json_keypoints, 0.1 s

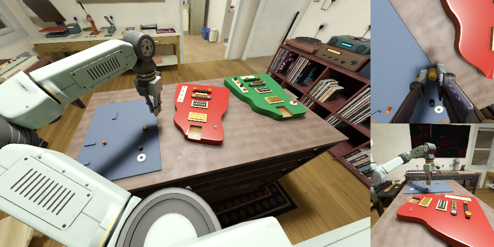R 660 13 104, -1 0 -100, -56 -83 0, 17. Base. Head -14 48. Camera 233 -19 466, 65 -16 -74, -24 -97 0
{"arm": {"points": [660.8, 12.7, 224.4, 670.4, 28.5, 104.3, 649.5, -2.4, 104.4]}, "base": [0.0, 0.0, 0.000], "head": [-0.243, 0.838]}

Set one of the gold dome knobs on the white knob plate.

{"arm": {"points": [695.7, -30.0, 224.4, 701.3, -21.5, 104.4, 690.1, -38.1, 104.4]}, "base": [0.0, 0.1, 0.000], "head": [-0.242, 0.838]}
